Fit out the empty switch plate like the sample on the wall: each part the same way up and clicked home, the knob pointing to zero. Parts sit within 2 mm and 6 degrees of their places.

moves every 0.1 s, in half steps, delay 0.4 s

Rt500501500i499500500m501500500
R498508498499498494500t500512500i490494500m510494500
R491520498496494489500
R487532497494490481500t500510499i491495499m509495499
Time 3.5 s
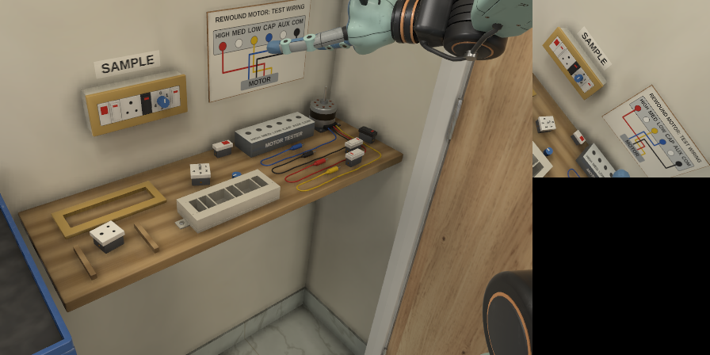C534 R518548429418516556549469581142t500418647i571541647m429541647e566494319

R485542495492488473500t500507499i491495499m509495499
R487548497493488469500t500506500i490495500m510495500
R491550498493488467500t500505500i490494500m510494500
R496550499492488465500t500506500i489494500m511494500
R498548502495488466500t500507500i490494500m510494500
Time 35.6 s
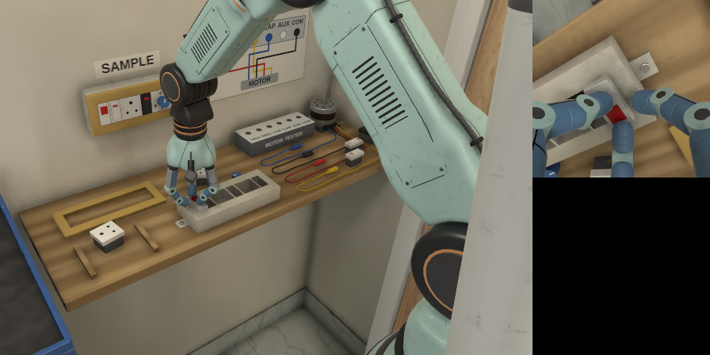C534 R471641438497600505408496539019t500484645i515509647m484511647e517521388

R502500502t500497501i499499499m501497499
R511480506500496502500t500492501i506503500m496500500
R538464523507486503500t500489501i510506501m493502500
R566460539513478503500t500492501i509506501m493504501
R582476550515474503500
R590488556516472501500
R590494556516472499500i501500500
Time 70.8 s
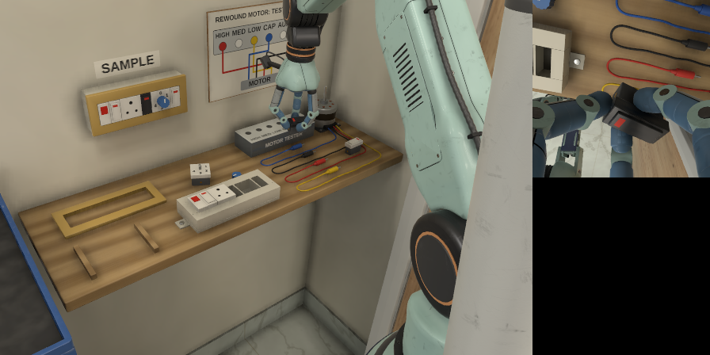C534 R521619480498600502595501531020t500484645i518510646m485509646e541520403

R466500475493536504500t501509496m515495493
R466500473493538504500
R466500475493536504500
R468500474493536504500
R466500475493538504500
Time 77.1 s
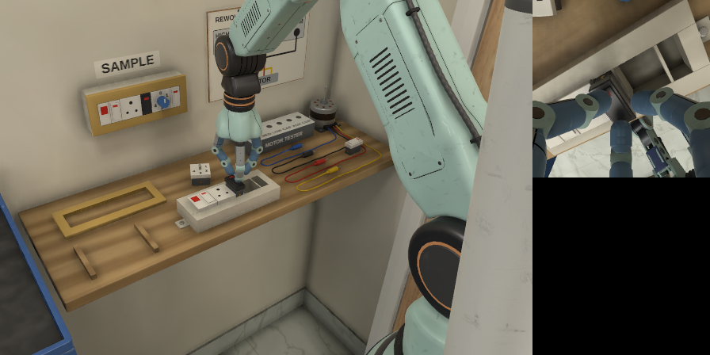C534 R492636454499600500592501461019t500482646i515509646m484509646e527519395

Rt500504498i494496497m505497498
Rt500507497i489493494m510494495
R502520502t500511495i486492492m515491492
Rm511493494
R508512498t500507498i494497497
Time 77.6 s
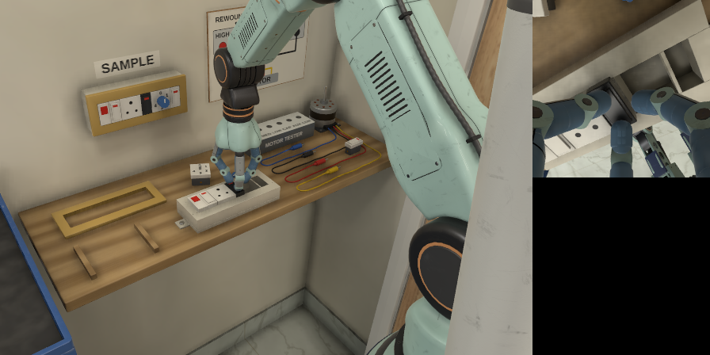C534 R492641454499600501592501462019t500483645i515509646m485509645e526522397

R510492500500498498500t500499502i500501500m500501500
R518472506502494498500t500490504i510507504m490506504
R534460525508486500500t500483504i517511505m484510505
R554464542515478503500i516510505m485509505
R569476553519472502500
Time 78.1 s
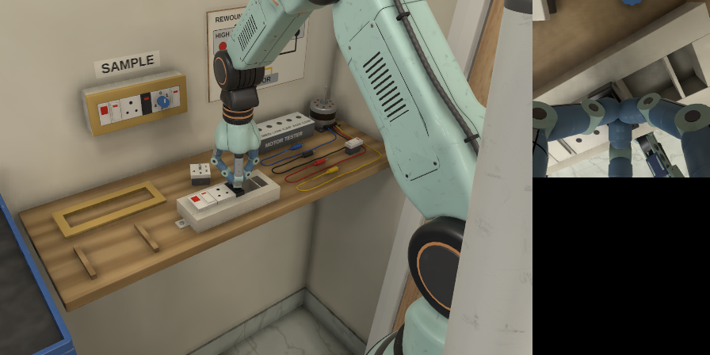C534 R492642454499600501592501462000t500490641i506502641m494503641e526522397

R571488554519470502500
R569496553520468500500m498501500
R571496554520468500500
R573494556518470498500
R576496559517468494500
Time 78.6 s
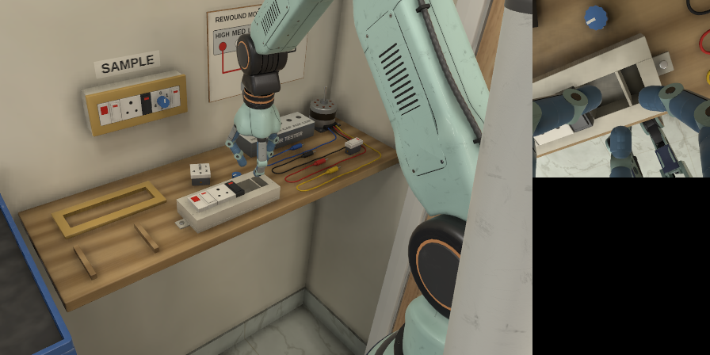C534 R503634462497599510597505477035t500474646i522513646m478512647e533517395

R579498563510466492500
R579500563504466491500
R579504565496466491500
R577506563489468488500
R572506560485468487500
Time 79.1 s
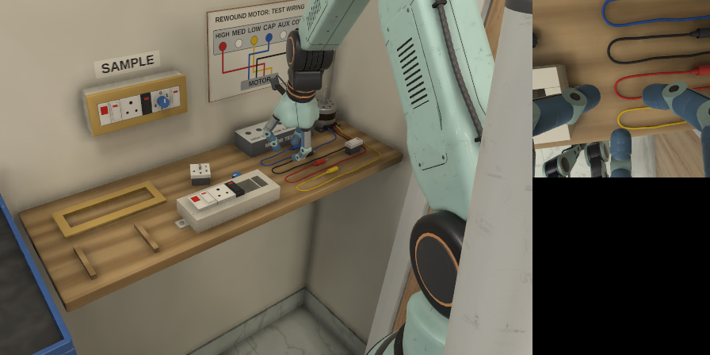C534 R523632478493596526600505508038t500473646i523514647m476513647e542516398

R569506557483470489500
R569506557482470492500
R570508559482470492500
R562516552484474493500
R552524544487478495500
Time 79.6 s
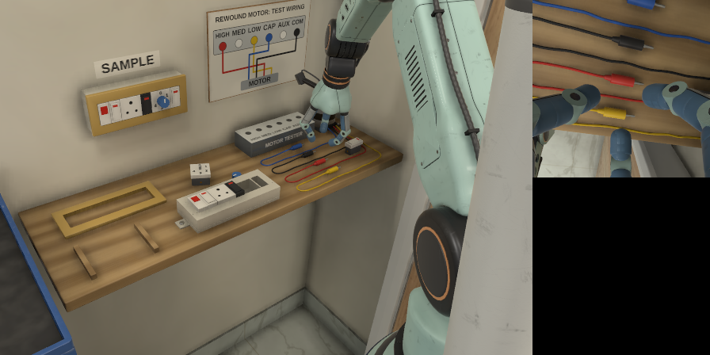C534 R543633495495598518592498538038t500473646i523514647m476513647e550525411

R535534529491484496500
R517536515
R505522505
hold
R500500500500498500500
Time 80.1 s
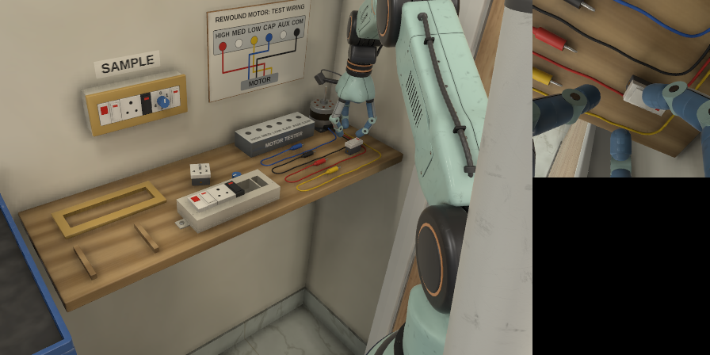C534 R560637509499600501580500561038t500473646i524514647m476513647e559545426

hold
hold
R502510500
R502520500502500500500
R502526500
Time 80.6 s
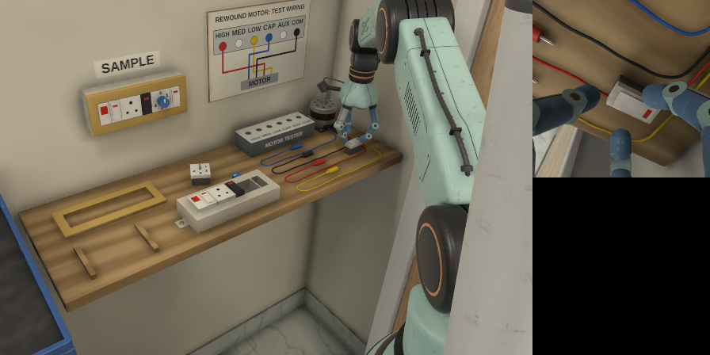C534 R562642511500600500577500564038t500473646i523514647m476513647e560551429

R500524500
R500514500
hold
hold
Rt500504501i495497500m505498500
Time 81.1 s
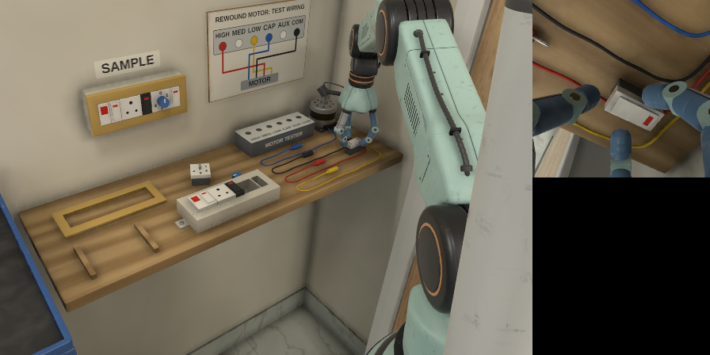C534 R563645511500600500577500564038t500473646i523514647m476513647e560552429

hold
Rt500505500i495497500m505498500
Rt500506500i495497500m504497500
Rt500506500i495497500m504497500
Rt500505500i495497500m505497500
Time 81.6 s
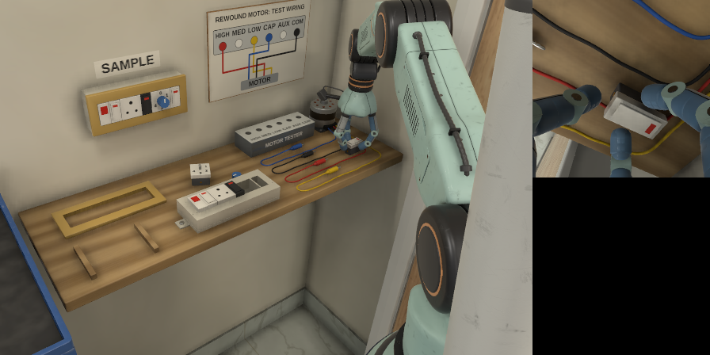C534 R563647511500600500577500564034t500475647i522512647m478513647e560553430

Ri499500499m500500499
Rt500505497i492496496m507496496
Rt500510495i486492492m514493493
Rt500513493i481489489m518490490
Ri482490490
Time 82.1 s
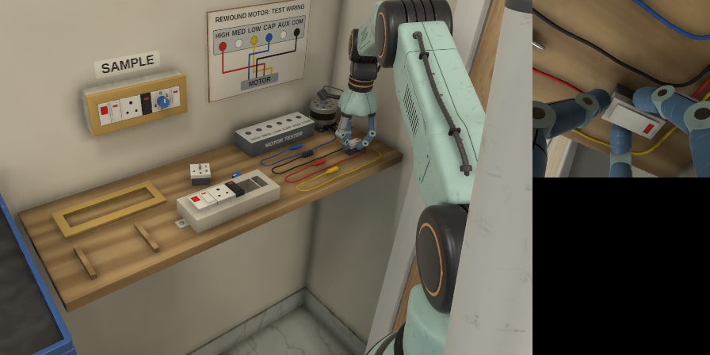C534 R563647511500600500577500564023t500482647i517509648m482510648e560553430

Rm517491491
Rt500511495
hold
hold
R500478500
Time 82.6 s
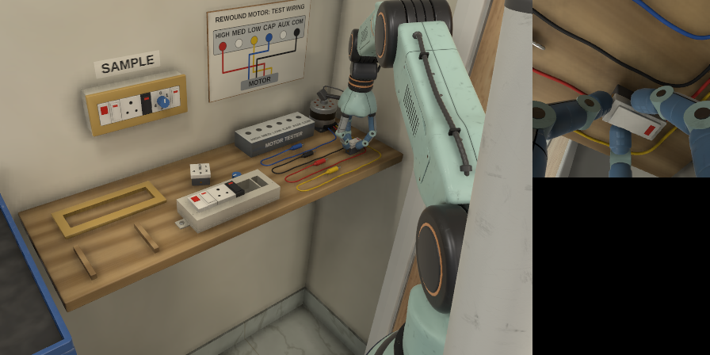C534 R563647511500600500577500564019t500484646i516508646m483509646e560553430

R498452500
R490434492500494500500
R480430482500486500500
R467448470500474500500
R457470460498466500500
R450488458498462500500
R448496458498462500500i482492491
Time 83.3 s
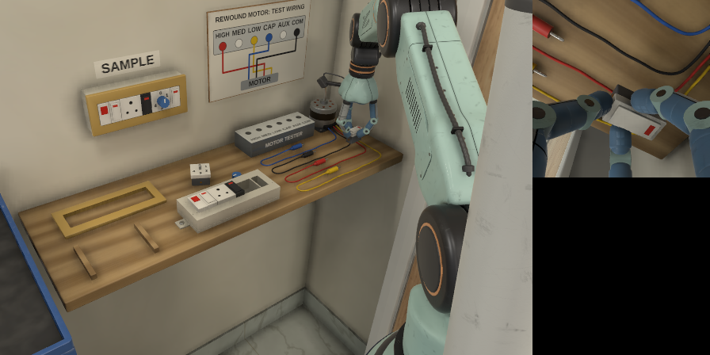C534 R561636510500600501575500566019t500484646i516508646m483509646e560548428

R450500458500462500500
R450500456500462500500
R450500456498462500500
R452500455498464500500m518492491
R450500456500462502500
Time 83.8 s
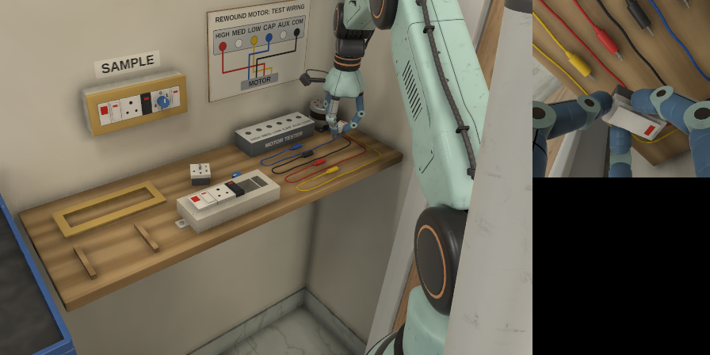C534 R549630499500600500550500587019t500484646i516508646m483509646e554535420

R450498458500462502500
R450500458498462500500
R450500456498462500500
R452500455500462500500
R452500455500464502500
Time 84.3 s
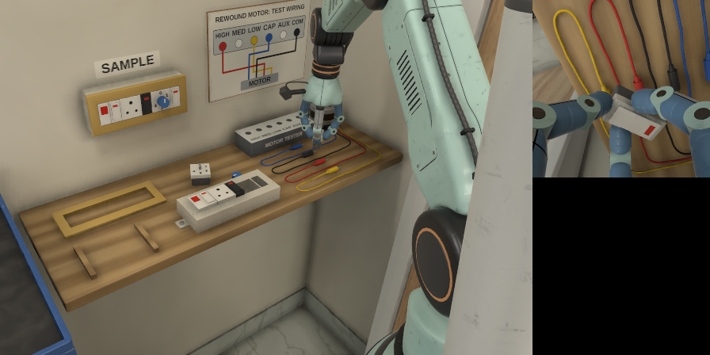C534 R536631487499600501516499599019t500484646i516509647m483509646e547527412

R450498458498464502500
R450500458498462500500
R452500457500462500500
R450502456500462500500
R450506458500464502500
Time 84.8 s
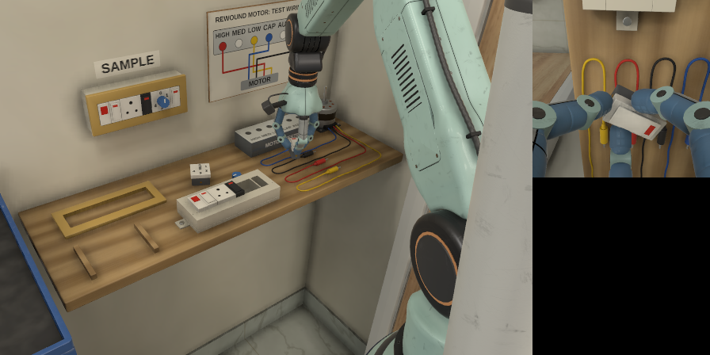C534 R523631475499600501481499598019t500484646i516509647m483509646e541521404

R455514461500466502500
R467524472500476500500i481492490m518493491
R482530483498486500500
R492522493
hold
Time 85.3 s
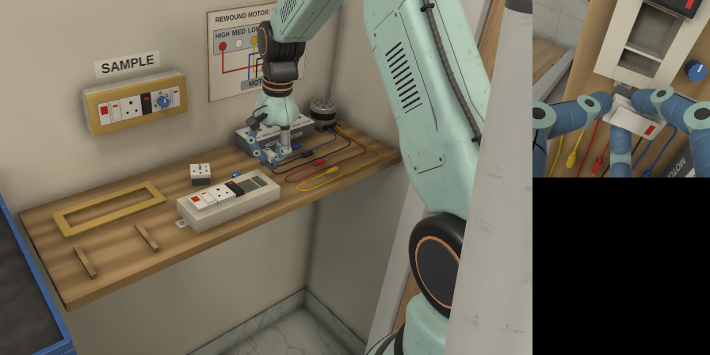C534 R509632463498600501449498586019t500484646i516509647m483509646e536518398

hold
R500500500
hold
R500506500502500502500
R502510500
R502512500
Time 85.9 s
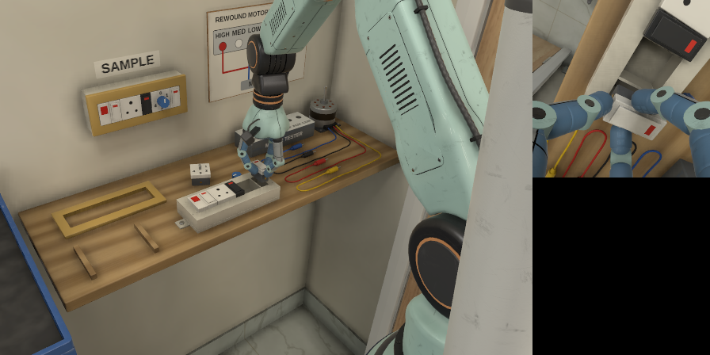C534 R506636460498600500441499581019t500484646i516509647m483509646e533519398

R500512500
R500508500
R500506500
R500508500
R500510500
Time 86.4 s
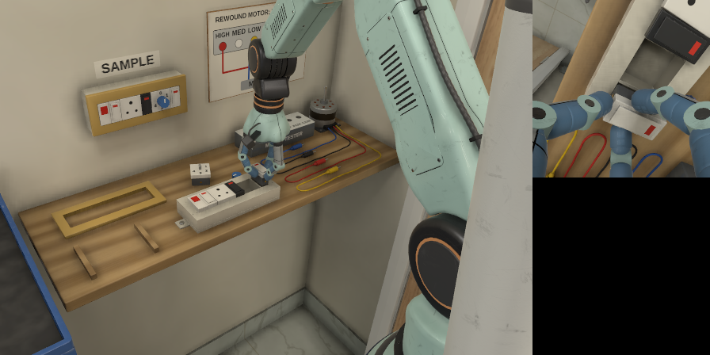C534 R506639460497600501441498581019t500484646i516509647m483509646e533519399

hold
R500502500
hold
Ri480493489m518493491
Rt500508497i485495493m514495494
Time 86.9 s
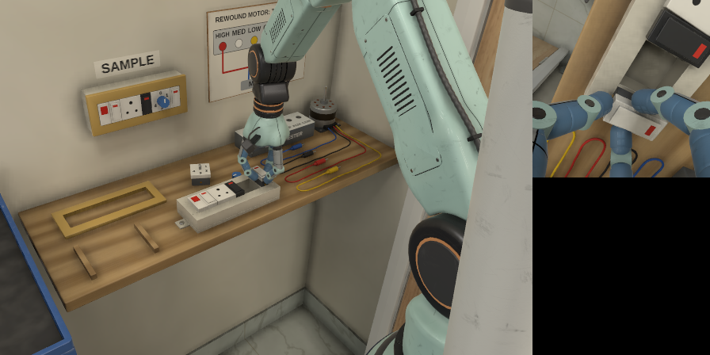C534 R506641460497600501441497581019t500484646i516509647m483510646e533520399

Rt500503499i495498498m505498498
Rt500499500i501500500m499500500
Rt500497500i503501500m498501500
Rt500495500i504502500m497502500
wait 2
Rt500498500i501501500
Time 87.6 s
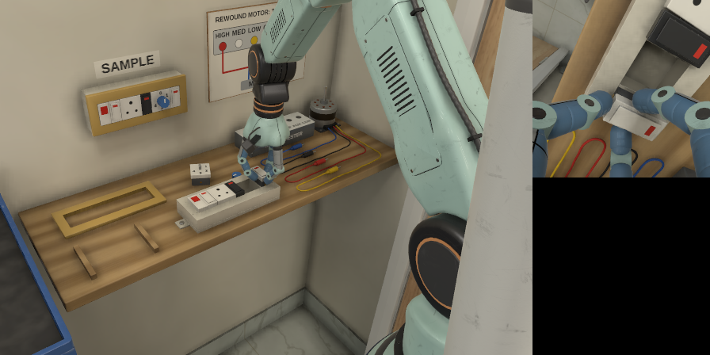C534 R506641460497600501441497581021t500483646i517510647m482510646e533520399

R500498500t500498500
R500492500
R500484500t500504500i495497500m504498500
R500478500
R500476502502502500500m504498500
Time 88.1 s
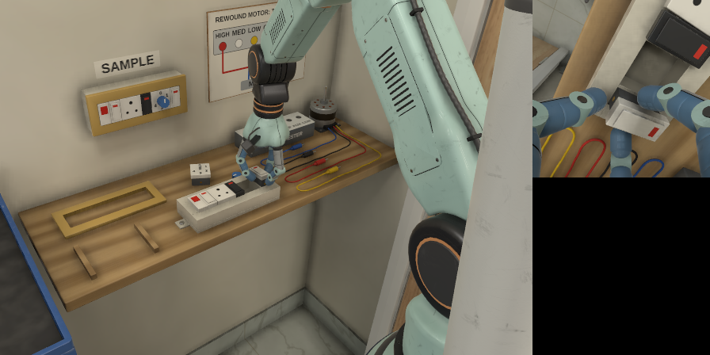C534 R506641460497600501441498581030t500478646i520511647m479512646e533520399

R501484504500514500500i496498499m503498499
R500496508498526498500t500506498i491495496m508495497
R498502511498532498500t500502499i496498498m503498498
R498502511500534498500t500500501i502501501m499501501
R500498510500534498500i505503502m497502502
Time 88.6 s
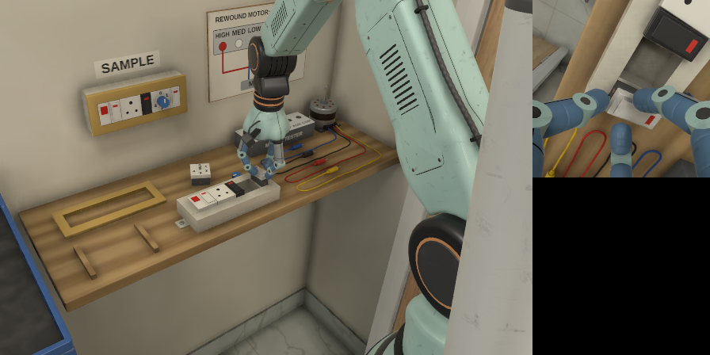C534 R506636460497600502441497581022t500481646i516509647m483510647e533518397

R500498510500534498500t500498501
R500500510500534498500
R500504510500530498500
R499512506500518498500
R500520502
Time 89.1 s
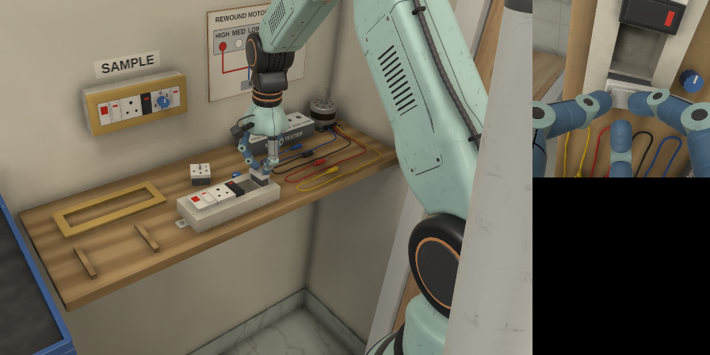C534 R506636462499600501466499594017t500483646i514508646m485509646e533520399

R500524500
R500528498
R500528500
R500532500500500500500
R500522500i501500501
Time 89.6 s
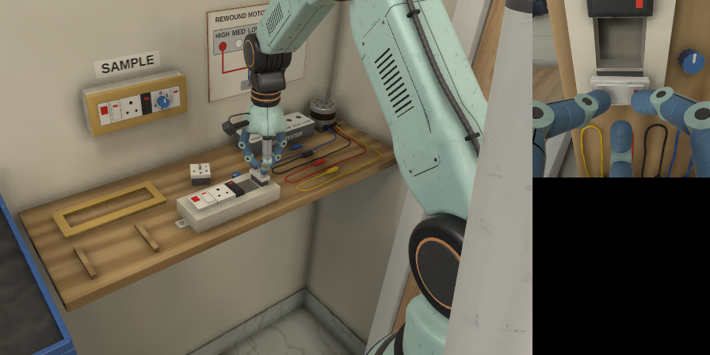C534 R506638465501600500487500599019t500482646i515509646m485509647e532522401

Rt500501500i498498499m504498498
Rt500506498i492495496m510494495
Rt500510496i486491493m515491492
R498518502t500510496m512493493
R495500507504500501500t500500499i500500499m500500499
